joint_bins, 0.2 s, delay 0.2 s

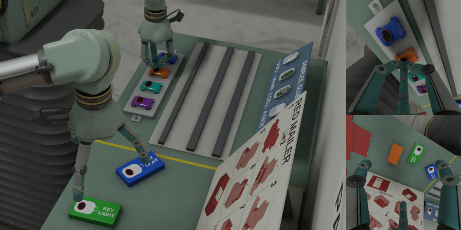R joints 113 64 -99 96 -123 125 79, 464 -410 220, 0 0 -100, 0 100 0, 142, tips 0 -82 147, 71 41 147, -71 41 147. L joints 82 39 -94 135 -135 106 66, 345 145 34, 0 0 -100, 100 7 0, 0, tips 0 9 146, 7 -3 146, -7 -3 146. Torso joints 301. Camera 821 -1009 946, -26 70 -66, 93 36 2

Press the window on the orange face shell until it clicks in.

128 128 128 128 128 128 128 255 128 128 128 128 128 128 128 128 128 124 128 126 126 124 125 128 0 128 128 128 128 128 128 128 128 128 128
